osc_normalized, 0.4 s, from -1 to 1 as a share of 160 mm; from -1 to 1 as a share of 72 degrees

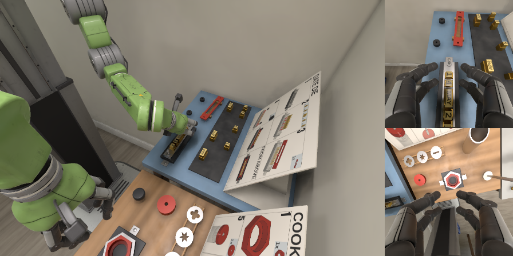R 425 -211 192, 4 3 -100, -24 -97 -4, 30, tips 18 -23 147, 18 22 146, -18 22 146, -18 -23 147. L 407 201 68, 1 68 -73, 100 0 0, 43, tips 18 30 147, 18 -29 147, -18 -30 147, -18 30 147. Base. Camera 645 -232 566, -29 63 -72, 90 44 2

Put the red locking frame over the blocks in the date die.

[0.000, 0.000, 0.000, 0.000, 0.000, 0.000, 0.53, 0.000, 0.000, 0.000, 0.000, 0.000, 0.000, 0.000, 0.000, 0.000, 0.000, 0.000, 0.000, 0.001, 0.004, 0.177, 0.000, 0.000, 0.000, 0.31, 0.000, 0.000, 0.000, 0.000, 0.000, 0.000, 0.000, 0.000, 0.000, 0.000, 0.000, 0.000, 0.000, 0.000, 0.000]
